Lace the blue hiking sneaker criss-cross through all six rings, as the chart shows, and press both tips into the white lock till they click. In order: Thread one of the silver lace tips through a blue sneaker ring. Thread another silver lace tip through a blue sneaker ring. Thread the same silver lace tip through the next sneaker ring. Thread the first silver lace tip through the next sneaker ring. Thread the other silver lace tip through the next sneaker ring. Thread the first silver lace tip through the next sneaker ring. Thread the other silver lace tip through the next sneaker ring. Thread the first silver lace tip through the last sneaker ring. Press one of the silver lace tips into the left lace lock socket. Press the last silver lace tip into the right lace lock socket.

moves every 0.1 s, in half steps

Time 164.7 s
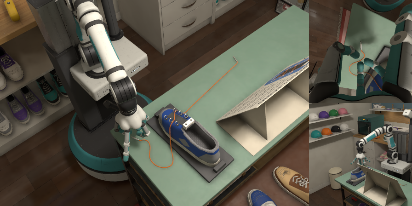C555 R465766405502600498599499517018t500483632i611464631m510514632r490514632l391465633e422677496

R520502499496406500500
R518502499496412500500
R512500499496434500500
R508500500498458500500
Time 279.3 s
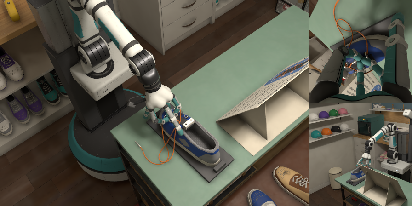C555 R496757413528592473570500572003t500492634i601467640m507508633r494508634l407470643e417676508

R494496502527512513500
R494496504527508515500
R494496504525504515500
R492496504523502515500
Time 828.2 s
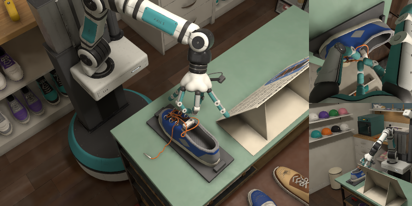C555 R517743410486583446450447431013t500485633i611464631m508511632r491512633l389464631e439681496

R474472497526450497500i503499497l497499497
R472474495524446497500
R476478495520438501500
R480482497514428509500i502499498
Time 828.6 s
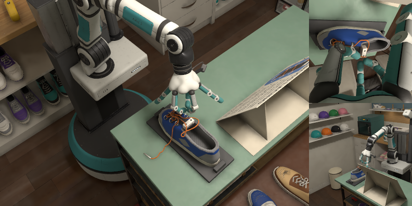C555 R512738410509592463491463407013t500485633i612464630m508511632r491512633l388463630e430678499

R484490497507420516500
R488494497501416520500
R490496497497414520500
R492496496495414518500
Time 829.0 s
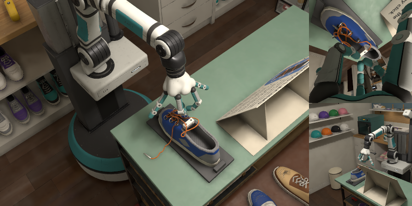C555 R510737409516594471553467422013t500485633i613463629m508511632r491512633l388463630e428678499

R492498498493414518500
R492500500491412518500
R494504504487410519500
R498510508483408521500
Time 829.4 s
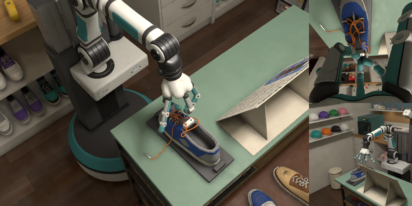C555 R510737409520595476591473468013t500485633i613463629m508511632r491512633l388463630e427678498

R503514510481410521500
R502514508481414521500
R502514508481420523500
R504516508477424527500
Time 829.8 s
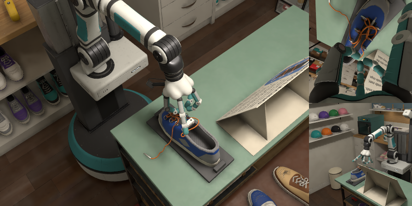C555 R511741411519595475591493541013t500485633i613463629m508511632r491512633l388463630e427677499

R508520504474434531500
R510522499472448534500
R508520500473462529500
R506514500481474521500
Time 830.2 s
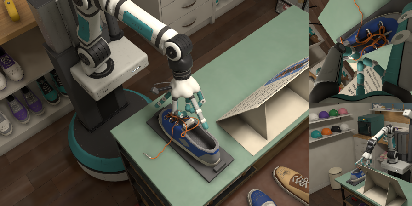C555 R513746411508592462568523570013t500485633i613463629m508511632r491512633l388463630e429678499

R502506500489486513500
hold
hold
R496498500500500500500
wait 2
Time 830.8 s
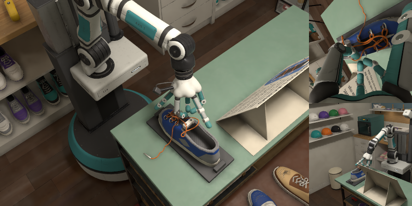C555 R513747411506591459564528572013t500485633i613463629m508511632r491512633l388463630e430678499

R500500500500500502500
R504504500500500506500
R510510499500500508500
R512514497501500510500
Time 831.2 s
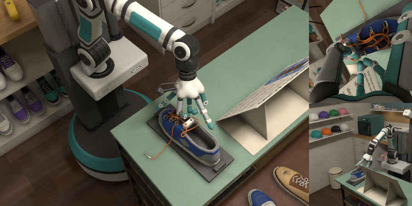C555 R515749411502591459562531572013t500485633i613463629m508511632r491512633l388463630e433679498

R508514496502500508500
R504512496
R500506496
R500502498
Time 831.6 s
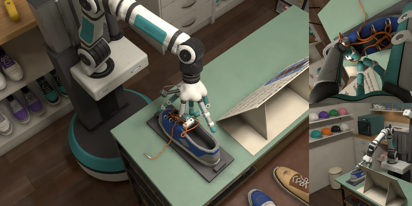C555 R516751410499592460561532572013t500486633i613463629m508511632r491512633l388463630e436680495

R500502498
R498502498500500500500
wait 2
Rt500502500m499499500r501498500l499500499
Rt500505500m497496500r503496500
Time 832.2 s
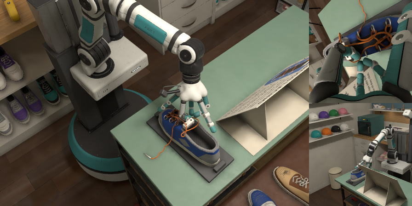C555 R516751410499592460561532572012t500486632i613463629m508511632r492511633l389464630e436680495

Rr503496500
Rt500505500m497496500r503496500
Rt500505500m497496500r504495500
Rt500505500m496496501r505495501
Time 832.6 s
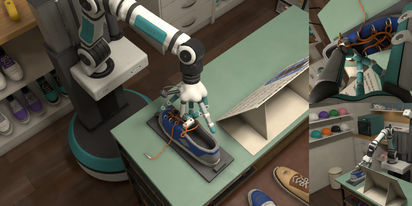C555 R517752410499592460561532572001t500493633i613463629m507507634r494507634l389464631e436680495

Rt500505500m495495501r505494500
Rt500505500m494495500r506494499
Rt500506499m494494498r506494497
Rt500503497i499500501m495497497r505496497
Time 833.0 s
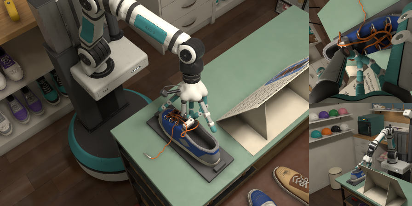C555 R517751410499592460561532572000t500495635i613463629m506505637r494505638l389464631e436680495

Rt500505494i497501503m493495494r506494494l501500500
Rt500506494i495502504m493494494r507493493l502501502
R494496498t500503496i497501503m495497495r505496494l499500500
R492490500t500497497i501500499m499502496r501502496l496499496
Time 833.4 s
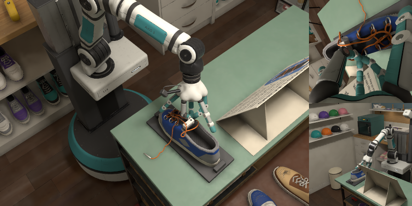C555 R517751410499592460561532572000t500494634i610464632m506505637r494505637l391465633e436680495

R486484505502504492500t500493498i504499497m501506496r497507499
R480480509505506484500r498506498
R475480511511510471500r499503498l498499498
R470486510514514461500
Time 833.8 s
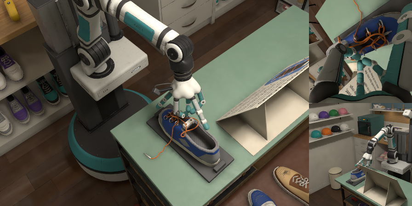C555 R514748412509593464568521570009t500488632i612464630m507510633r492510634l392465633e430678499

R470494510514512465500
R472500509511508473500l496499496
R478508509507504486500
R480514509504502494500
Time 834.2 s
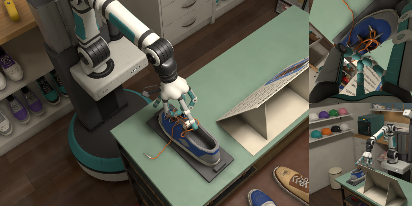C555 R508748414526592470575500566009t500488632i613464629m507510633r492510633l392465633e422676504

R488518505l498499498
R496514500
R500510498
R500506498
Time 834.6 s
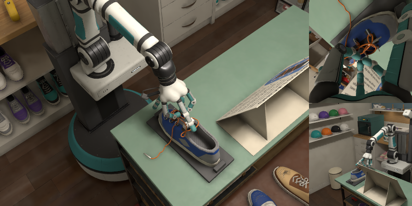C555 R508752414526592471575500566009t500488632i613464629m507510633r492510633l392465634e421676505

R498502498
Rl496499496
hold
Rr500501499l497499498
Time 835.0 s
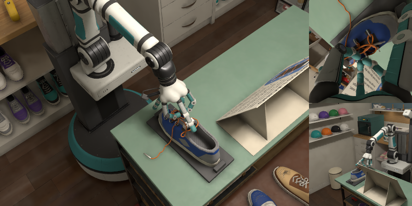C555 R508752414526592471575500566009t500488632i613464629m507510633r492510633l392465634e421676504

hold
Rl496499496
Rl496499496
Rl497499497
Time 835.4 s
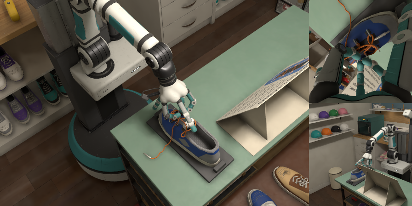C555 R508752414526592471575500566010t500488632i613464629m507510633r492511632l388464630e421676504

Rr500500501
hold
hold
R498494500500498502500
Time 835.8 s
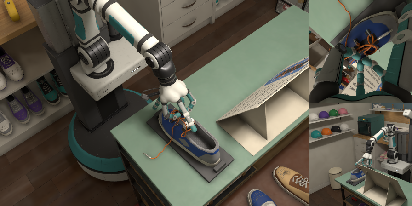C555 R508752414526592471575500566010t500488632i613464629m507510633r492511633l387463629e421676504

R498488500500496506500
R500482500500494508500
R506480496500492508500
R513480487502494506500
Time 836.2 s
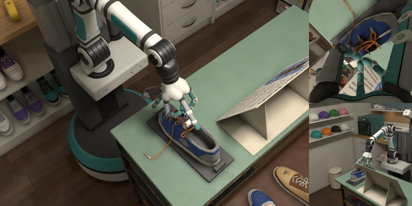C555 R508749414523593472572504569010t500488632i613464629m507510633r492511633l387463629e423676503

R519484481
R517494481500500502500
R513502485
R509510487
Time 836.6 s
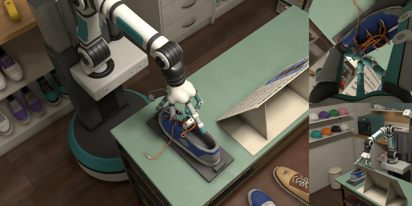C555 R513748410521594473571505570010t500488632i613464629m507510633r492511633l387463629e428678498

R508514492
R504512494
R502508496
R498506498
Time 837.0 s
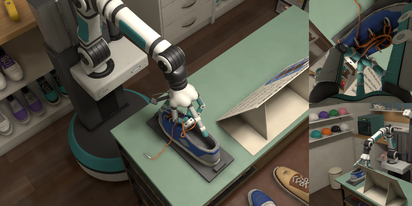C555 R514751408521594473571504570010t500488632i613464629m507511633r492511633l387463629e429678497

R498504498m501500500
hold
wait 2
R498500500t500499501m501499500
R498502498
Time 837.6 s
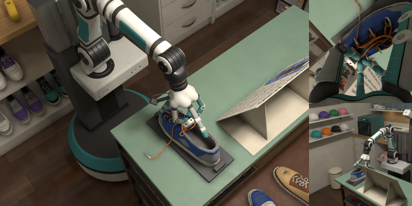C555 R515751408521594473571504570010t500487632i613464629m507511632r492511633l387463629e430678496

hold
Rm502499500
R498500500t500503500m499497500r502497499
Rt500505500m498496500r503496499
hold
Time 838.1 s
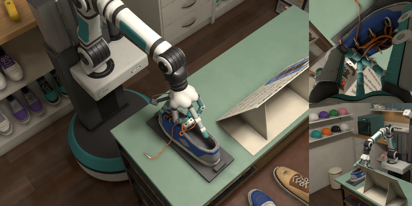C555 R515751408521594473571504570006t500490632i613464629m506509633r493509633l387463629e430678496

Rt500505501m497495500r504496500
Rt500505500m496495501r504496500
Rt500505500m496494501r505495501
Rt500505500m495494499r506495500
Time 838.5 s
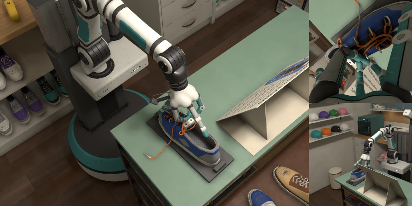C555 R515751409521594473571504570000t500495634i613464629m505506636r493506635l387463629e430678496

Rt500506499m495494498r506494499
Rt500502498r507494498
Rt500504495i499500500m495495496r505496496l501500501
Rt500507493i496501503m494494494r507494495l504501504
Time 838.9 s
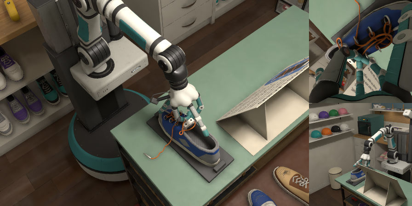C555 R515750409521594472571504570000t500494636i612464630m505505637r494505636l388463629e430678497

Ri494502505m494494494r507494495l506502505
Ri494502505l506502505
R496506494500500500500i494502505l506502505
Ri494502505l506502505
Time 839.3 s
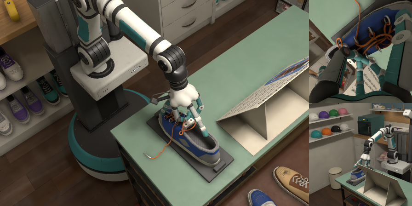C555 R515750409522594472571504570000t500494635i605466636m505505637r494505636l394466635e430678497

Ri494502504l506502505
Ri494502504l506502504
R494504496t500510491i493502504m493492492r508492493l505502503
R494502496t500511490i493502504m492491491r509491492
